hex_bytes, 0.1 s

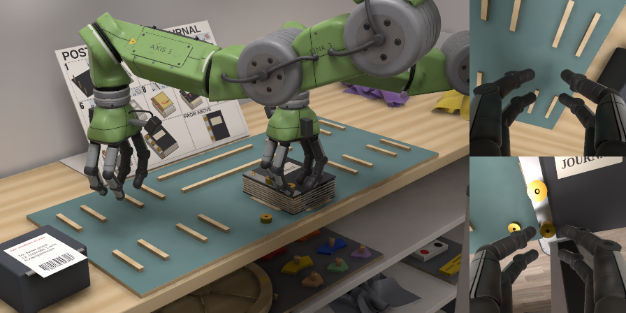R 100 554 1208, 3 100 -6, 87 0 49, 31, tips 18 -22 147, 18 24 147, -18 22 146, -18 -22 147. L -210 516 1132, 0 100 0, -48 0 -88, 32, tips 18 24 147, 18 -24 146, -18 -24 147, -18 24 146. Base. Camera 626, -1 38 92, 100 2 0

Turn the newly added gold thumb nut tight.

8038157F57FA7EF6A4C84800800800800800800800800800800800800800800800800800800BE1800800800800800800800800800800800800800800800
